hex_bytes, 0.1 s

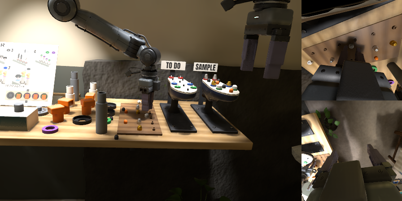R 245 60 521, 0 100 0, 8 0 -100, 94. L 4 293 928, 0 100 0, -42 0 -91, 26. Base. Camera 345, 2 27 96, 100 -6 0

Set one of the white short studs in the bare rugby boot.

8008008008008008000008017F7821800800800B95800800800
